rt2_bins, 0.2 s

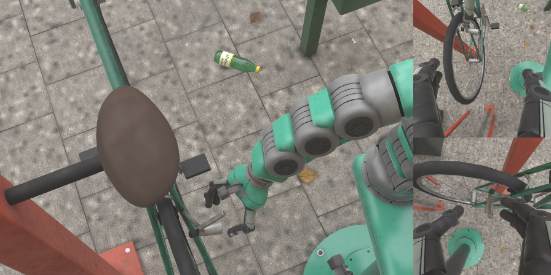R 522 -102 1129, 53 22 -82, 38 -92 0, 58, tips 0 -38 145, 12 37 147, -12 37 147. L 390 70 1214, 36 -46 -81, -93 -22 -29, 126, tips 0 75 145, 12 -74 147, -12 -74 147. Camera 530 211 2278, 0 -40 -92, -99 15 -6

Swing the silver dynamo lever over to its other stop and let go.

0 130 130 126 128 128 128 138 128 128 128 128 128 128 128 128 128 128 128 128 128 128 128 0 128 128 128 128 128 128 128 128 128
